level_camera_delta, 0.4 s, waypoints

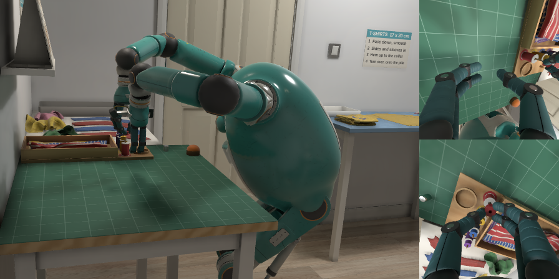R -264 310 1465, 0 100 0, -65 0 -76, 10, tips 0 -14 146, 12 14 146, -12 12 147. L -207 321 1305, -13 92 38, -29 -40 87, 26, tips 0 22 145, 12 -21 146, -12 -21 146. Base. Camera 412, 1 22 98, 100 -6 0

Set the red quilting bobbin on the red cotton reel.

R500511500500500500490t500509497i500492497m500493498 L500500500499500501499t500500500i500500500m500501500 B500500500
